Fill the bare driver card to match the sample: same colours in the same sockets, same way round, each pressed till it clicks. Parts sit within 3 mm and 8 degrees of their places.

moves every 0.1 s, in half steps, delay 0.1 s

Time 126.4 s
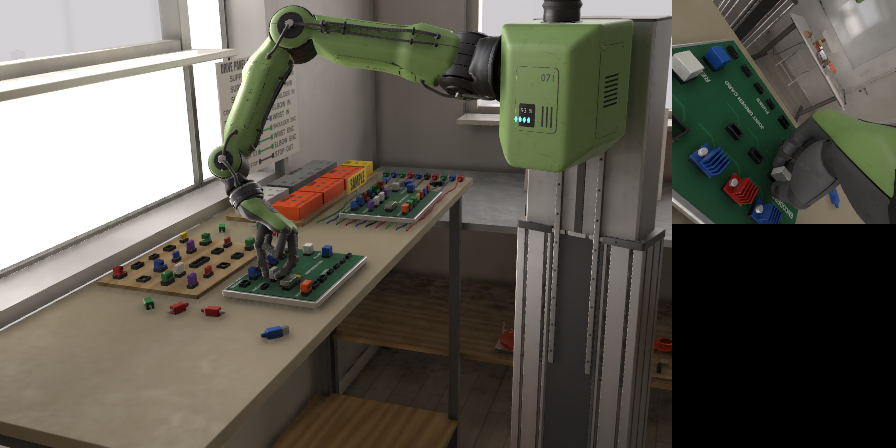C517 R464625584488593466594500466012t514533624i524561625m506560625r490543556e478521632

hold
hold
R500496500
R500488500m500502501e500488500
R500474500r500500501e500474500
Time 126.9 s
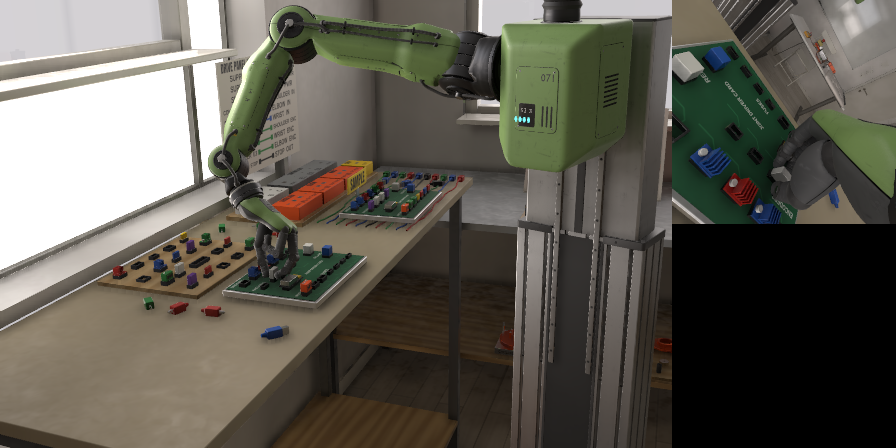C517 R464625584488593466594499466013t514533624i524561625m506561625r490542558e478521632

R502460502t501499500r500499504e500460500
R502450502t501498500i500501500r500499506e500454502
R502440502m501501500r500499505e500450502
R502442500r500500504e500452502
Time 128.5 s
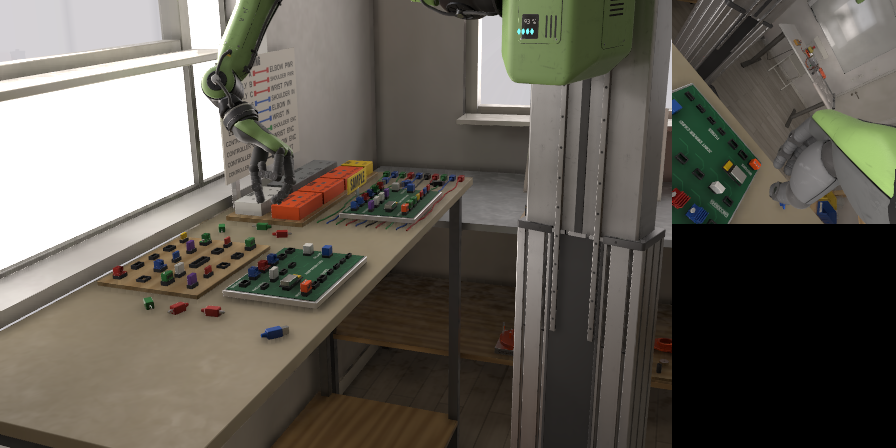C517 R464589584488593466594500466016t515531625i524562625m507563625r490541565e478485632

hold
hold
hold
R499500504500506500500t500496500i500504501m500504500
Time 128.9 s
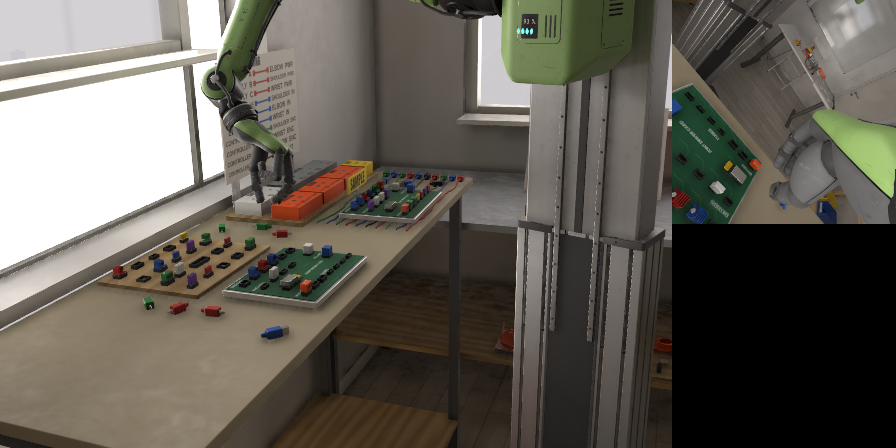C517 R464589585488593466594499466016t515531625i524562625m507563625r490541565e478485632

R494504510498514498500t500494500i500507501m500506500
R489508517498524498500
R486510522495530497500i500503500
R481514525495538497500
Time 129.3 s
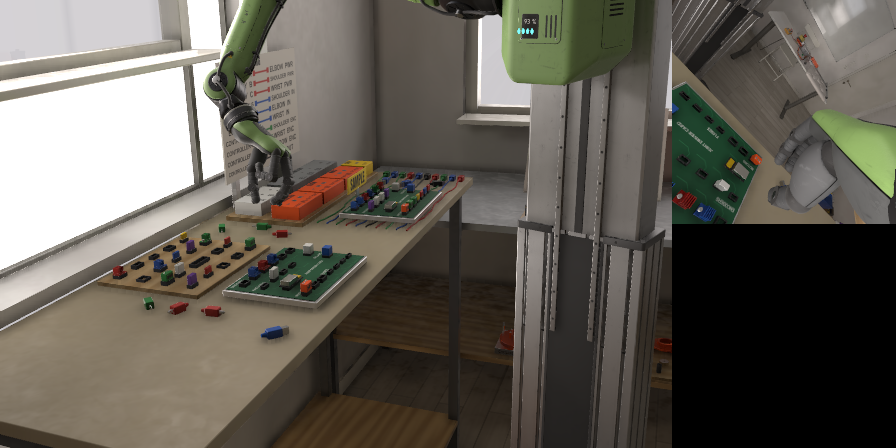C517 R462590587485593467589498455028t515526625i524569626m507568625r490541565e479486636

R475520526496546499500
R472528529498552500500
R470534529498554502500
R470536529501554504500
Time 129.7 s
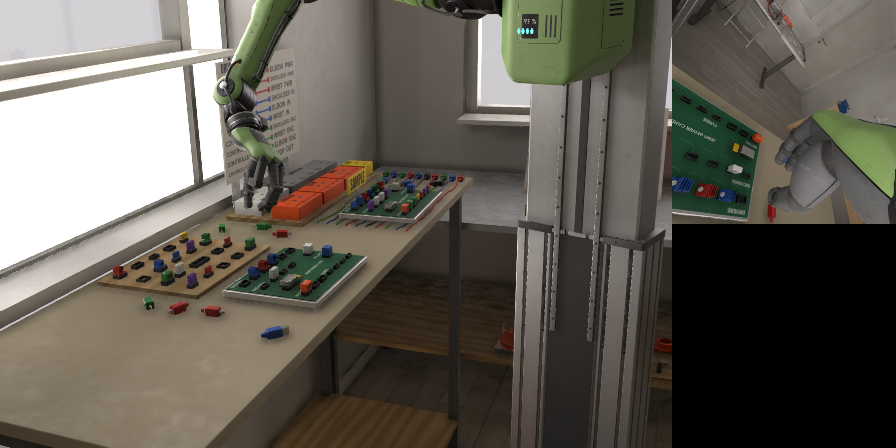C517 R457595593476593471569496428028t515525625i524569626m507569625r490541565e483493649

R469536527503554503500
R471534527505554505500
R471532525505556505500
R471530527506556507500
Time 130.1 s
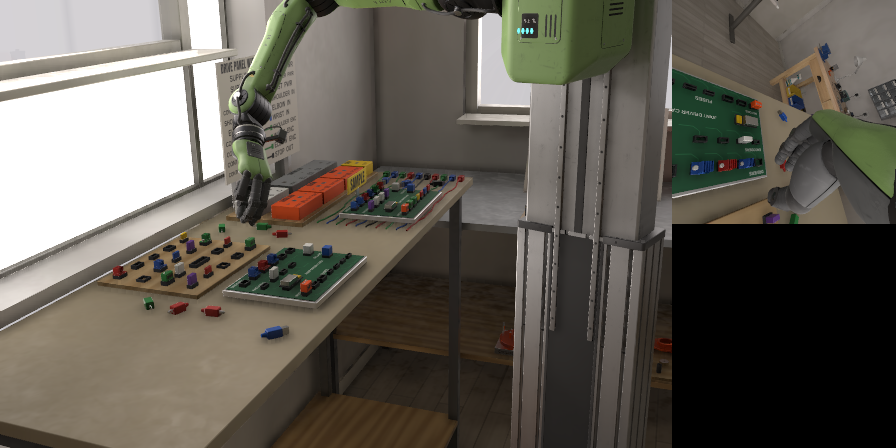C517 R450602599464592485537499407028t515525625i524569626m507569625r490541565e488500658

R472526529504554509500
R474522530504552509500
R476518530504554509500
R476514532504554509500
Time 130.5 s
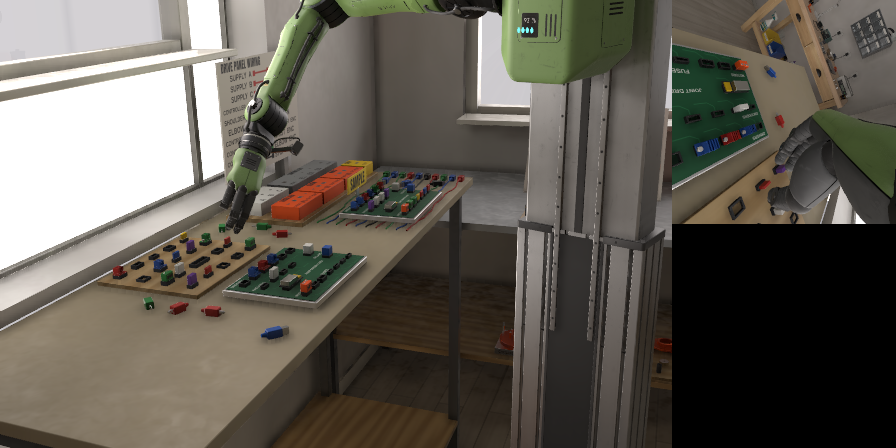C517 R444607606457590503498503400028t515525625i524569626m507569625r490541565e493507665

R479512533502554508500
R481508535500554508500
R481506535498554509500
R483502535496554509500
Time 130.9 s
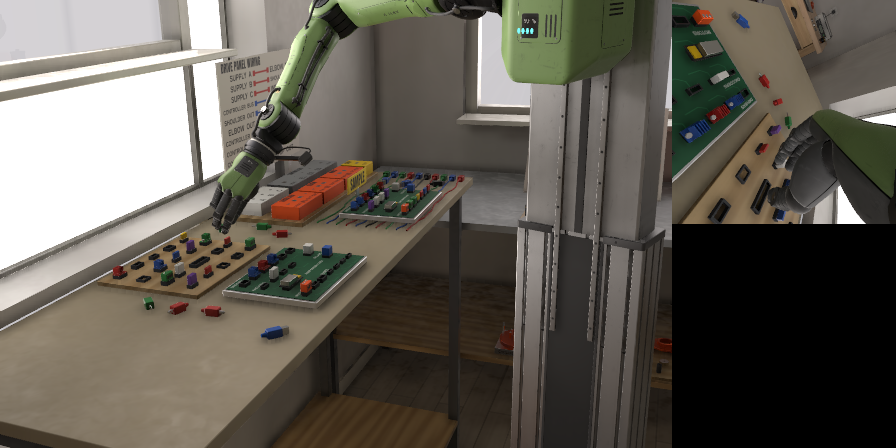C517 R440609614457588521460503408028t515525625i524569626m507569625r490541565e498513669

R484502537494554510500
R484500537492552510500
R486502536492552508500
R487502534490552508500
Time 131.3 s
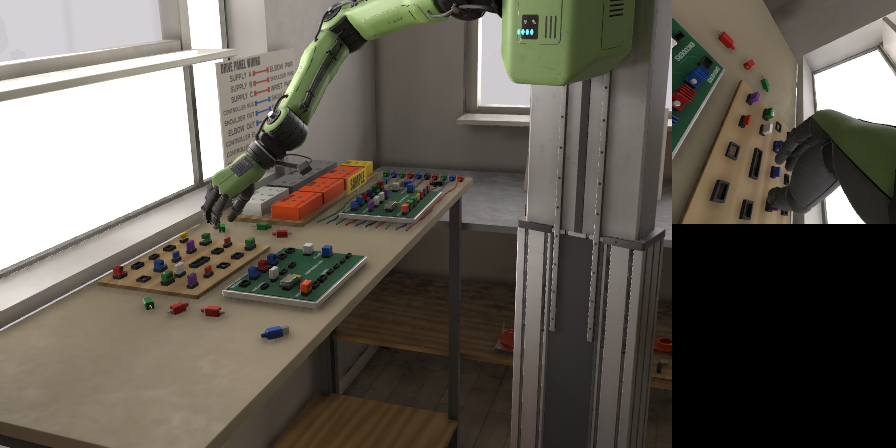C517 R436610622463587533429496430028t515525625i524569626m507569625r490541565e503521672

R485504532490552508500
R482504531490554508500
R480504531488554509500
R480504531487552507500
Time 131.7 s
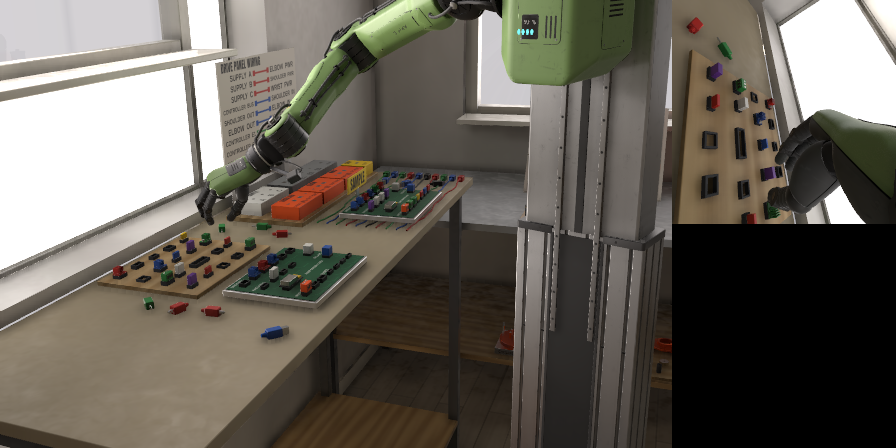C517 R434611629471588538408486463028t515525625i524569626m507569625r490541565e508532672

R478504532489552507500
R478504532489552507500
R479504533489554507500
R479506535489554507500
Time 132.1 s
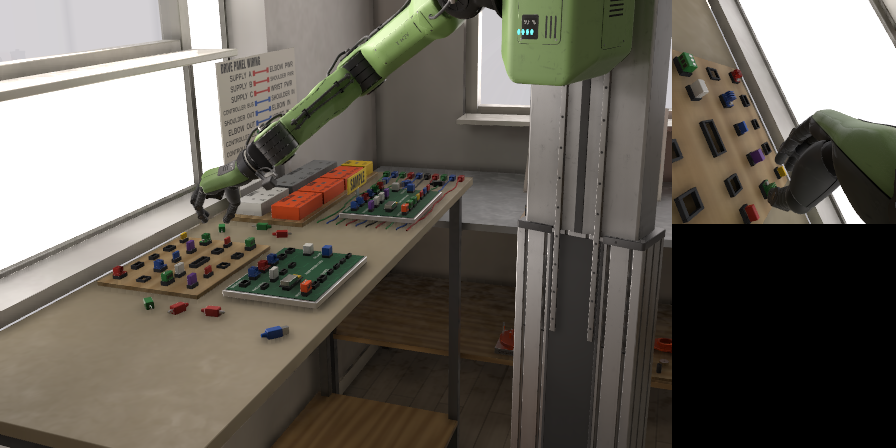C517 R430613636482590539402480500028t515525625i524569626m507569625r490541565e511543667

R479508535489554507500
R480510537489552505500
R480512537491552504500
R482516537490548502500
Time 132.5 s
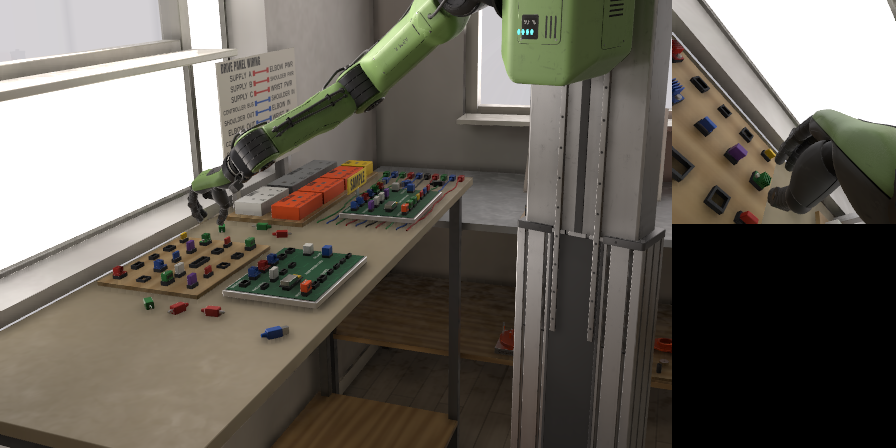C517 R426615643493593537410478539028t515525625i524569626m507569625r490541565e510551659

R481516533490544502500
R487520525490536502500
R491520516492526500500
R497518507494516499500
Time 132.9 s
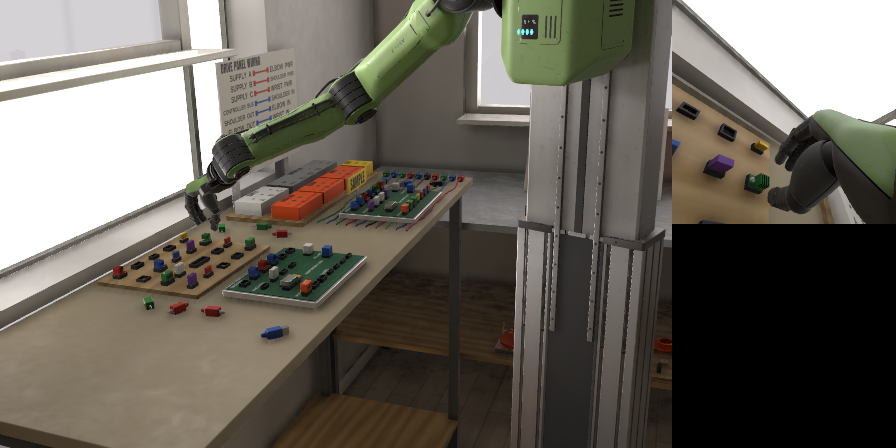C517 R423620648502595531426481565028t515525625i524569626m507569625r490541565e506555649

R500510502496510499500
R502506500
hold
hold
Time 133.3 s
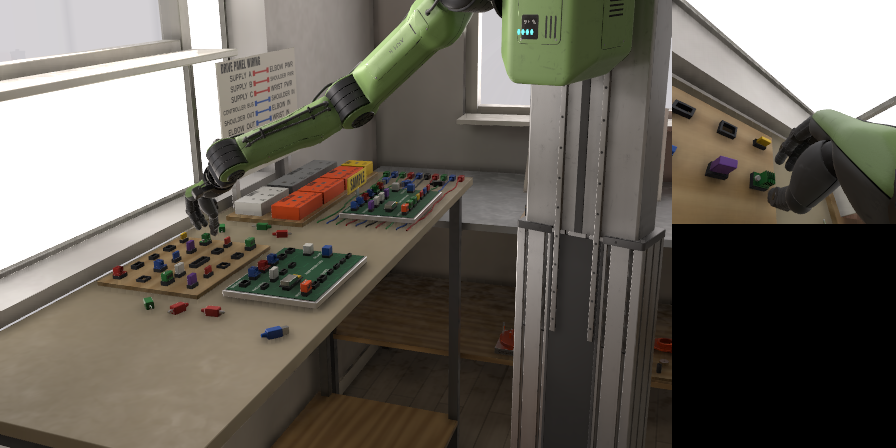C517 R423622649505596528430483570028t515525625i524569626m507569625r490541565e504557644

hold
hold
hold
R500498500
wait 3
R500516500496500499500t500507500i500494500m500495500
R500530500494500499500
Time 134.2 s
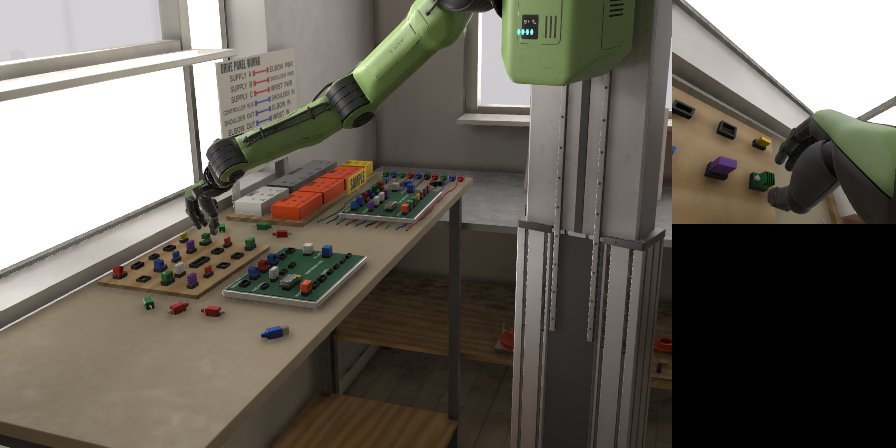C517 R423622649505596528430483570028t515526625i524569626m507569625r490541565e504557645

R502524500t500507500i500494500m500495500
Rt500506500i500494500m500495500
R500500500t500505500i500494500m500495500
Rt500506500i500493500m500495500
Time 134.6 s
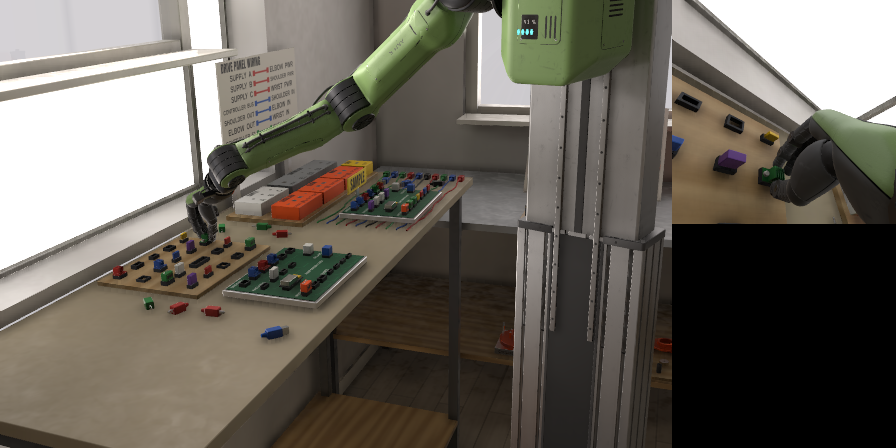C517 R423626649505596526430485570012t515534625i524561626m507562625r490541565e504558643

R500494500t500501499i500498499m500495500
R500490500502500500500m500495500
R500484500m500495500
R502480498502500502500m500494500
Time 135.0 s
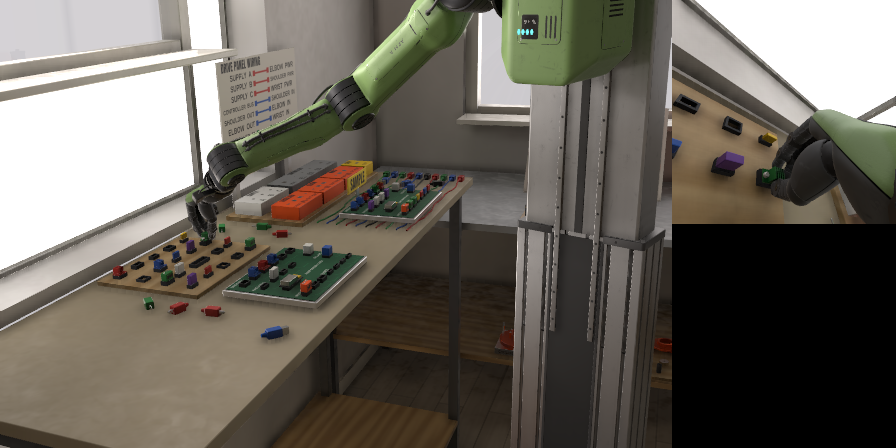C517 R423625649505596527430484570008t514534625i524559626m507555626r490541565e504557643

R502476498505496503500t501507498i499496499m499498498
R504474499507488503500t502514496i498493498m499497497r500500497
R507470496509480502500t502518494i498490497m499496496
R512466491509472504500i498489496m500496498r500500497
